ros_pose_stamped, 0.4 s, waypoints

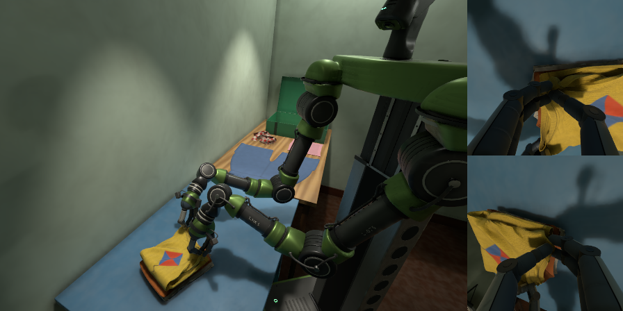R 597 -176 82, 26 30 -92, -61 -68 -40, 0, tips 0 2 140, 12 14 147, -12 14 147. L 537 -53 78, 0 0 -100, 94 35 0, 0, tips 0 14 143, 12 3 145, -12 4 144. Base. Camera 562 486 742, -20 -87 -46, -98 22 2
right_pose: {position: {x: 0.5973, y: -0.1760, z: 0.0819}, orientation: {x: -0.915, y: 0.349, z: -0.070, w: 0.190}}
right_gripper: {position: 0.0000}
right_thumb: {thumb_x: 0.0000, thumb_y: 0.0023, thumb_z: 0.1398}
right_index: {index_x: 0.0115, index_y: 0.0143, index_z: 0.1471}
right_middle: {middle_x: -0.0115, middle_y: 0.0143, middle_z: 0.1472}
left_pose: {position: {x: 0.5367, y: -0.0534, z: 0.0784}, orientation: {x: -0.571, y: -0.821, z: 0.000, w: 0.001}}
left_gripper: {position: 0.0000}
left_thumb: {thumb_x: 0.0000, thumb_y: 0.0137, thumb_z: 0.1427}
left_index: {index_x: 0.0115, index_y: 0.0027, index_z: 0.1447}
left_middle: {middle_x: -0.0115, middle_y: 0.0038, middle_z: 0.1438}
base: {forward: 0.0000, left: 0.0000, turn_left: 0.000}

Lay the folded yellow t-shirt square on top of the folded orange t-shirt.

right_pose: {position: {x: 0.5966, y: -0.1778, z: 0.0778}, orientation: {x: -0.894, y: 0.356, z: -0.101, w: 0.254}}
right_thumb: {thumb_x: 0.0000, thumb_y: 0.0049, thumb_z: 0.1383}
right_index: {index_x: 0.0115, index_y: 0.0129, index_z: 0.1467}
right_middle: {middle_x: -0.0115, middle_y: 0.0135, middle_z: 0.1471}
left_pose: {position: {x: 0.5347, y: -0.0542, z: 0.0715}, orientation: {x: -0.567, y: -0.823, z: 0.000, w: 0.001}}
left_thumb: {thumb_x: 0.0000, thumb_y: -0.0070, thumb_z: 0.1322}
left_index: {index_x: 0.0115, index_y: 0.0200, index_z: 0.1345}
left_middle: {middle_x: -0.0115, middle_y: 0.0184, middle_z: 0.1350}
base: {forward: -0.0001, left: 0.0000, turn_left: 0.000}
